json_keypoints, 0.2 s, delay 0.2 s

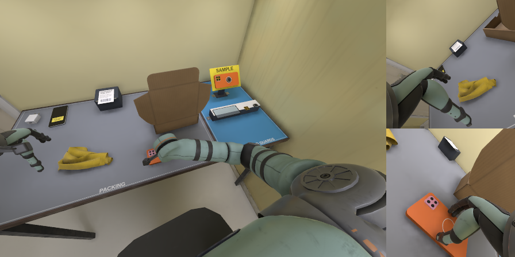R 444 -75 21, 1 1 -100, 99 -12 1, 49, tips 12 8 104, 17 70 105, 3 70 105. L 458 243 217, 0 0 -100, -100 0 0, 81, tips 13 10 103, 18 -89 104, 3 -90 105. Base. Camera 109 -33 575, 56 -30 -77, -43 -90 4
{"right": {"points": [443.4, -76.3, 141.1, 409.9, -71.2, 20.9, 478.5, -79.7, 21.2], "thumb": [12.2, 8.3, 104.2], "index": [17.4, 70.0, 105.1], "middle": [3.1, 69.9, 104.7]}, "left": {"points": [457.9, 242.9, 336.8, 407.5, 242.7, 216.8, 508.1, 242.6, 216.7], "thumb": [12.8, 10.4, 103.3], "index": [17.8, -89.1, 104.3], "middle": [3.4, -89.6, 105.2]}, "base": [0.0, 0.0, 0.000]}

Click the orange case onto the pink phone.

{"right": {"points": [444.8, -76.3, 139.1, 410.9, -71.4, 18.9, 480.3, -80.0, 19.3], "thumb": [13.0, 8.3, 104.2], "index": [17.9, 70.6, 105.3], "middle": [2.7, 71.0, 105.7]}, "left": {"points": [461.5, 242.4, 335.3, 410.8, 242.3, 215.5, 511.4, 242.3, 215.2], "thumb": [12.7, 10.3, 103.3], "middle": [3.4, -89.5, 105.3]}, "base": [0.0, 0.1, 0.000]}
